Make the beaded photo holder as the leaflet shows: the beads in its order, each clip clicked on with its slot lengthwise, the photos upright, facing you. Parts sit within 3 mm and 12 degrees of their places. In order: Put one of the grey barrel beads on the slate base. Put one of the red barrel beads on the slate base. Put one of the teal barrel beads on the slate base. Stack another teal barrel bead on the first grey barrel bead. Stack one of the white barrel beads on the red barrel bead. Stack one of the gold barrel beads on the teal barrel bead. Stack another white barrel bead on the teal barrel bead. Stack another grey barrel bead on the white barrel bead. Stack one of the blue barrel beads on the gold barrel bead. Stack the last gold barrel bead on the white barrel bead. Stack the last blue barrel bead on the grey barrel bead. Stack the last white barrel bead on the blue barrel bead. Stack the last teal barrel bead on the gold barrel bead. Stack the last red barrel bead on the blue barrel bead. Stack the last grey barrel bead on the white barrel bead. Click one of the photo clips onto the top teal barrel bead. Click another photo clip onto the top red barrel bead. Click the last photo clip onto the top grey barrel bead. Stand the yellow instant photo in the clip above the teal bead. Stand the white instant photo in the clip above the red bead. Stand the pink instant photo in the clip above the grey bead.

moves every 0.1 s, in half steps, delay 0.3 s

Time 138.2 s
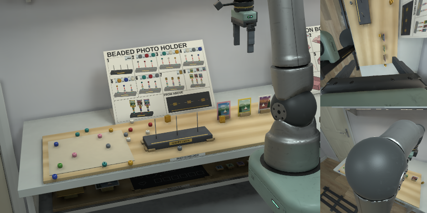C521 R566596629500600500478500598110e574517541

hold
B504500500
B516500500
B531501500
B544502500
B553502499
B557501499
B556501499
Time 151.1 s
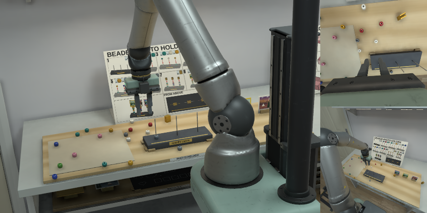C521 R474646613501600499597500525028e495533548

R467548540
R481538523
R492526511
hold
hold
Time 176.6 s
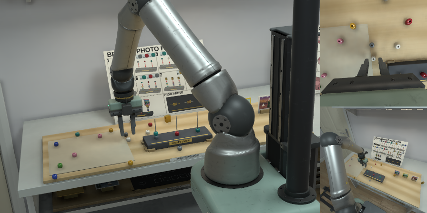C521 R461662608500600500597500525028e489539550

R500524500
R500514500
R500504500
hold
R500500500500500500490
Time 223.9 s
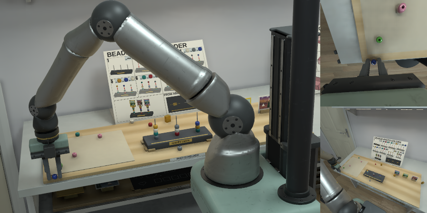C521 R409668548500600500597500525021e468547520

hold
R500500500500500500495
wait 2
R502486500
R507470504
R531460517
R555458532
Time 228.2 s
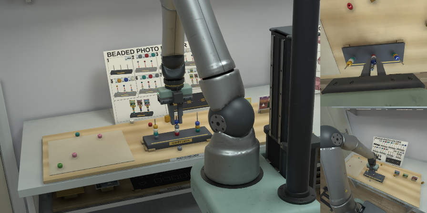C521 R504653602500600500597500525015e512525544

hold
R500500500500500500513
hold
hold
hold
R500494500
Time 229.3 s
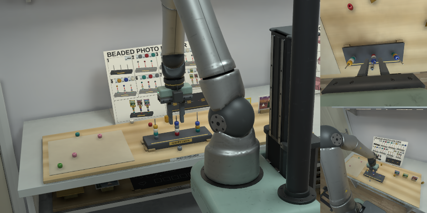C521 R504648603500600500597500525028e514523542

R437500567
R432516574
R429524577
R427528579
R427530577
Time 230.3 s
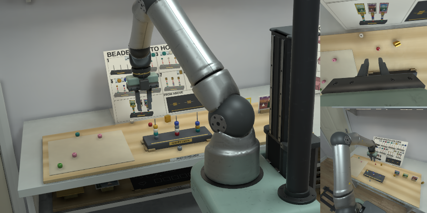C521 R473651637501600500597500525028e493544563

R471536531
R487528516
R495516505
R500506502
hold
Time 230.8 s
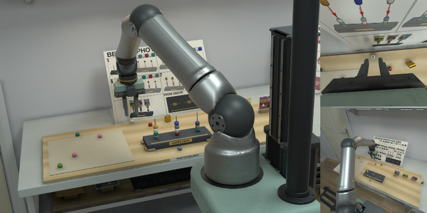C521 R462661648500600500597500525028e487558573

hold
hold
R500514500
R500528500500500500493
R500530500
R500524500
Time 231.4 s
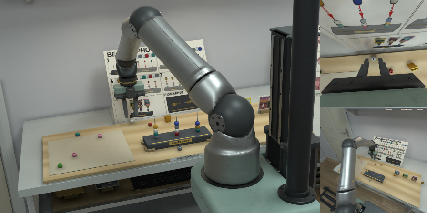C521 R462662649500600500597500525028e486559574

R500514498
hold
hold
R500500500500500500490
hold
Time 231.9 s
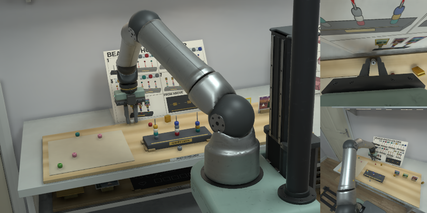C521 R462668648500600500597500525021e486562575

hold
hold
hold
R500500500500500500495
hold
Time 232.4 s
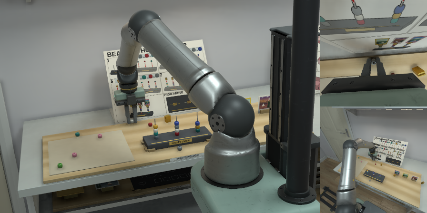C521 R462668648500600500597500525016e486562575

hold
R500486500
R507470497
R528456481
R552450464
R569450451
R579456445
R585460444
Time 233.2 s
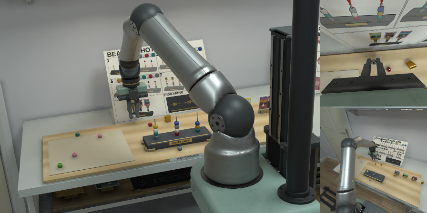C521 R468659644500600500597500525016e489553570

R585462442
R585464442
R587466442
R587468442
R586472440
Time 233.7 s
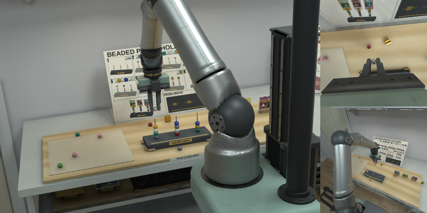C521 R490648629500600501597500525016e503535557

R587474442
R583476446
R569484453
R555494462
R535504477
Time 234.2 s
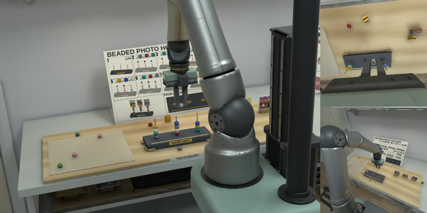C521 R514640613500600501597500525016e518523544

R519510488
R507508497
R502504500
hold
hold
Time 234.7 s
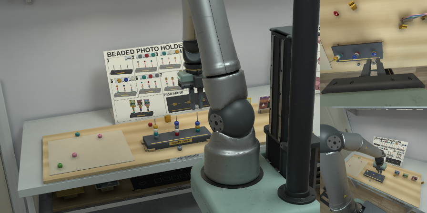C521 R523641607500600500597500525016e523521540

R500508500
R500516500
R500522500
R500526500
R500532500
R500538500
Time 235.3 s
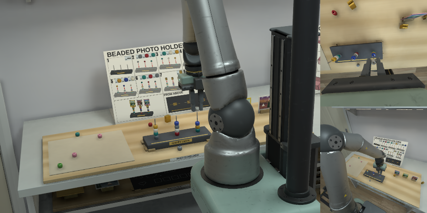C521 R523643607500600500597500525016e521522542

R500534500
R500522500
hold
R500502500
hold
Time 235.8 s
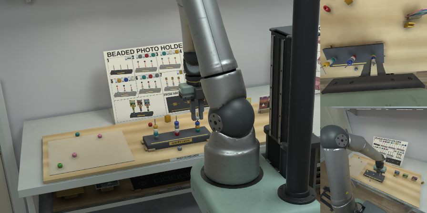C521 R523652607500600500597500525016e518525548

hold
R500500500500500500513
hold
hold
hold
R500492500
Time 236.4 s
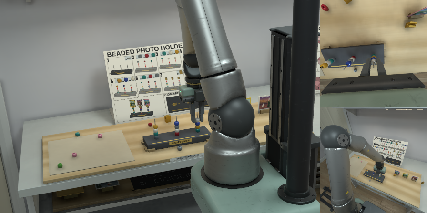C521 R523653607500600500597500525029e518525548

R500480500
R496460501
R489442502
R469446504
R437468509
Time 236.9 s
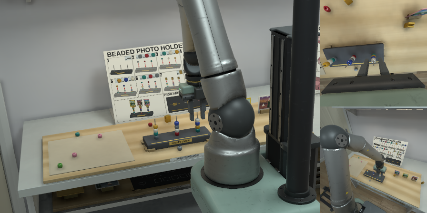C521 R522648607500600500597500525029e520523545

R411492516
R398506518
R394510517
R394512517
R394514517
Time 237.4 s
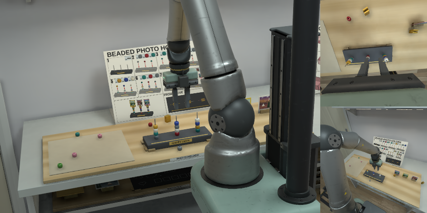C521 R504641610500600500597500525029e515523542

R394516517
R394516517
R394516517
R394516517
R394518517
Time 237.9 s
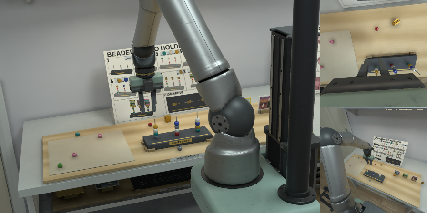C521 R475645615501600500597499525029e499531547

R396520518
R397522516
R396522518
R396522518
R399522516
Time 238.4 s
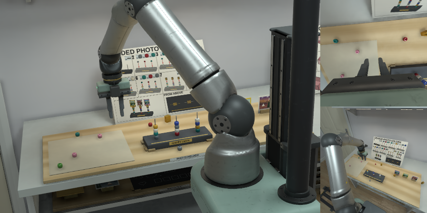C521 R446650620501600500597500525029e483544552

R401524516
R413526515
R432530513
R458528508
R479524504
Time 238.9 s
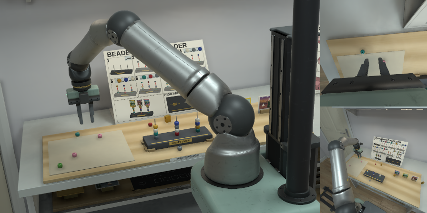C521 R419656624501600500597499525029e470563558

R491514502
hold
hold
hold
R500514500
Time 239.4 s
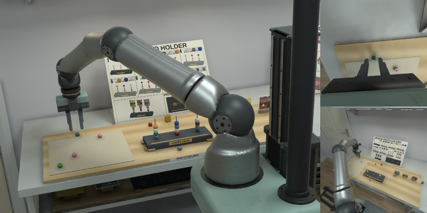C521 R413661625500600500597500525029e467570560

R500528500500500500493
R500530500
R500524500
R500514500
hold
hold
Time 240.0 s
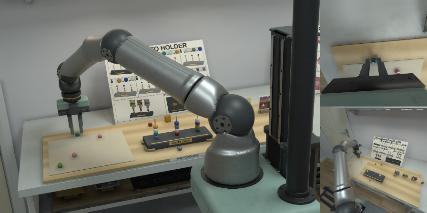C521 R413666625500600500597500525022e466573561

R500500500500500500490
hold
hold
hold
R500500500500500500495
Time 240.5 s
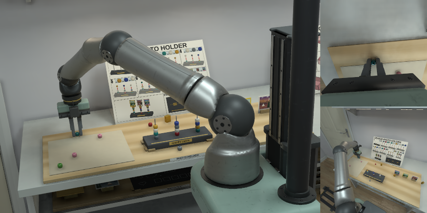C521 R413668625500600500597500525015e466573561

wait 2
R502488500
R507472497
R527458489
R551454480
R573454474
R584460470
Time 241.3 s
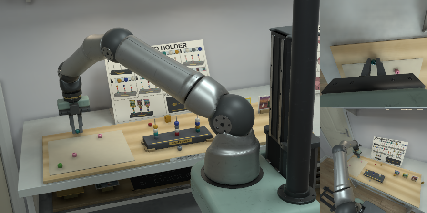C521 R415663624500600500597500525015e468568560

R588464467
R591464466
R591466466
R593468466
R593470466
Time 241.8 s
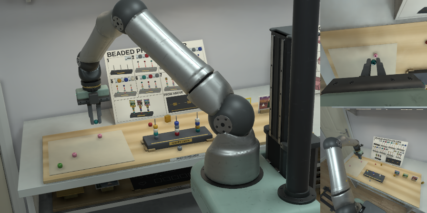C521 R438651616499600500597500525015e480546551

R593472466
R593474466
R593476466
R590478468
R584480470
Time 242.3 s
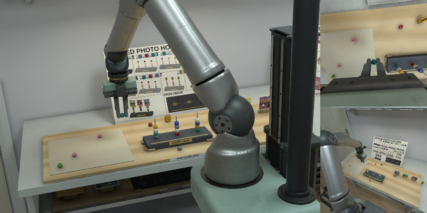C521 R463643606500600500597500525015e497530542

R571488474
R555498479
R535506489
R517510495
R507508497
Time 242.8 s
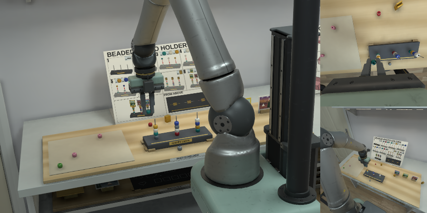C521 R484640598500600500597500525015e511522535

hold
hold
hold
R500510500
R500520500
R500528502
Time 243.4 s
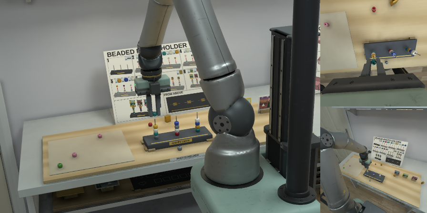C521 R486641598500600500597500525015e512522535

R500530500
R500528500
R500522498
R500512500
hold
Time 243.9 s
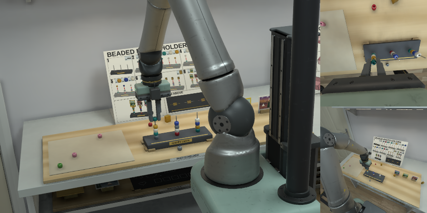C521 R486647598500600500597500525015e508524538

hold
R500500500500500500513
hold
hold
hold
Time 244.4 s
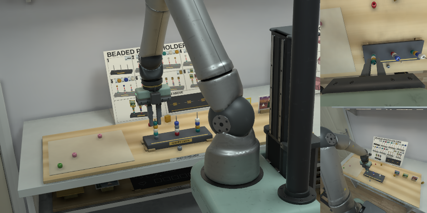C521 R486650598500600500597500525015e507525539

R500498500
R500486500
R499472504
R497460516
R493462533
R489488561
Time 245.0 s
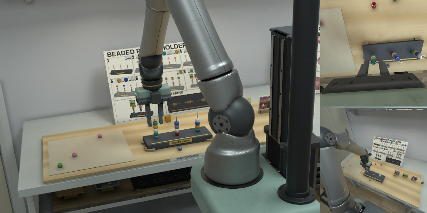C521 R486647598500600500597500525028e509524538

R487518585
R484536597
R484542597
R485546595
R486550589
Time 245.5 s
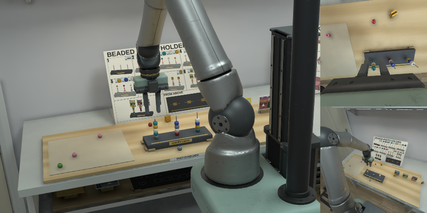C521 R484645613500600500597500525028e502530548

R490548569
R492544549
R494534527
R498524512
R499512504
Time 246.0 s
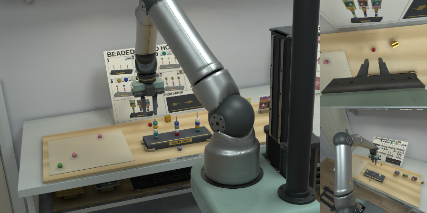C521 R481657636500600499597500525028e495545566

hold
hold
hold
R500512500
R500526500500500500493
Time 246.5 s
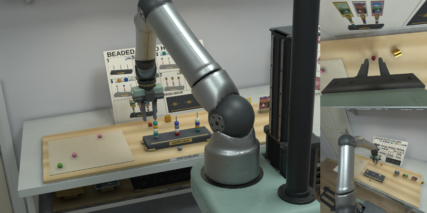C521 R480662638500600500597500525028e494547568

R500530500
R500524500
R500514500
hold
hold
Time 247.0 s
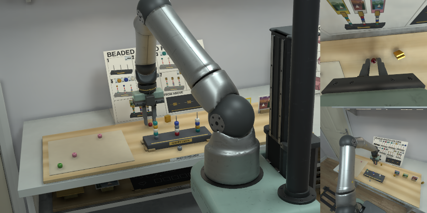C521 R480667638500600500597500525021e493550570

R500500500500500500490
hold
hold
hold
hold
R500500500500500500495
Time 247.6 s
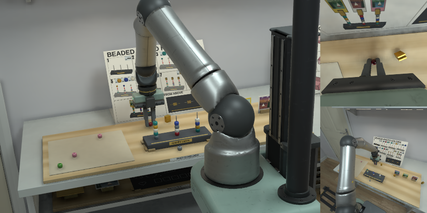C521 R480668638500600500597500525015e493550570

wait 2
R500488498
R503472495
R515454479
R529442459
R540438443
R547444432
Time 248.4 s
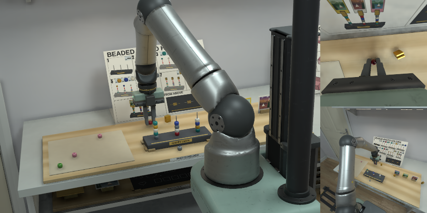C521 R481664637500600500597500525015e495546567

R550448427
R552450425
R552454425
R549460430
R541470439
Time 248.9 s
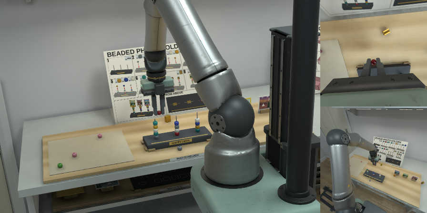C521 R492648620500600501597500525015e506529550

R534482452
R523498470
R511508484
R503508495
hold
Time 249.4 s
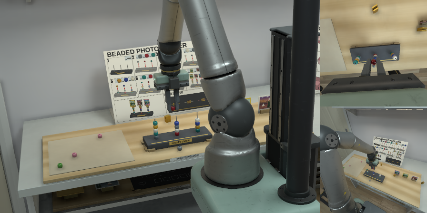C521 R504640604500600500597500525015e518521537

hold
R500500500
hold
R500510500
R500520500
R500526500
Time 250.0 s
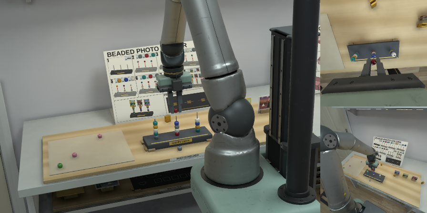C521 R504641602500600500597500525015e517521537

R500528500
R500528500
R500524500
hold
R500504500
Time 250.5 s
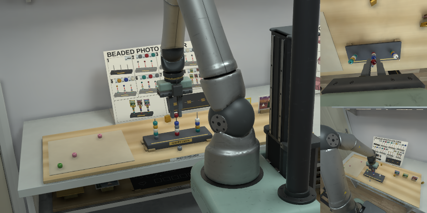C521 R504647602500600500597500525015e514523541

hold
hold
hold
R500500500500500500513
hold
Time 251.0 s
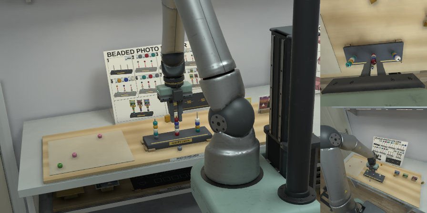C521 R504650602500600500597500525015e513524542

hold
hold
R500498500
R500488500
R500476498
R502464490
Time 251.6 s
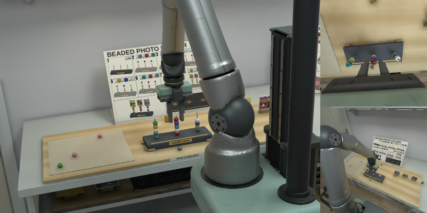C521 R504649602500600500597500525028e513524542

R502462480
R504492462
R505530448
R503556444
R503564445
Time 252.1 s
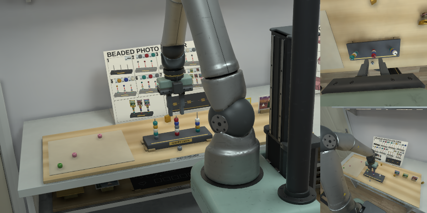C521 R505643598500600500597500525028e519520535

R505560458
R504550472
R501536486
R499524494
hold
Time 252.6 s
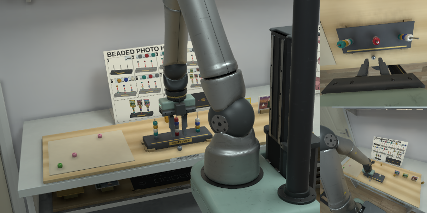C521 R506658585500600500597500525028e514522539

R500502500
hold
hold
R500514500
R500528500500500500493
R500530500
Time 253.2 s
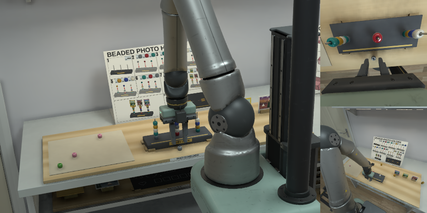C521 R506661584500600500597500525028e513524541

R500522500
R500512500
hold
hold
R500500500500500500490
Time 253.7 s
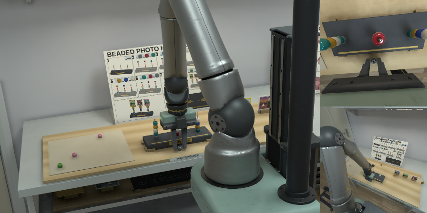C521 R506667584500600500597500525021e510527547

hold
hold
hold
hold
R500500500500500500495
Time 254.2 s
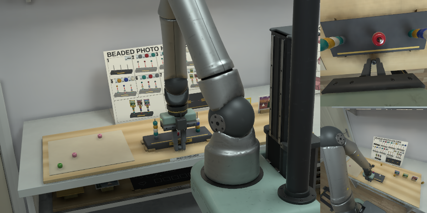C521 R506668584500600500597500525015e510527547

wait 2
R500488502
R503472505
R511450515
R522434531
R534426544
R540426553500500500500
